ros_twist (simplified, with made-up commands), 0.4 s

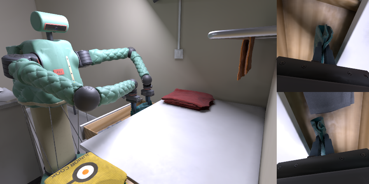R 545 277 798, 3 -1 -100, -98 17 -3, 11. L 578 463 798, 3 -1 -100, 98 -18 3, 8. Base. Camera 1149 -681 1285, -48 83 -29, 87 49 -4

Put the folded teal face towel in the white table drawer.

right_twist: {linear: {x: -0.068, y: 0.012, z: -0.072}, angular: {x: 0.00, y: -0.07, z: 0.00}}
right_gripper: {position: 0.006}
left_twist: {linear: {x: -0.067, y: 0.013, z: -0.072}, angular: {x: -0.01, y: -0.06, z: 0.00}}
left_gripper: {position: 0.006}
cmd_vel: {linear: {x: 0.000, y: 0.000}, angular: {z: 0.000}}
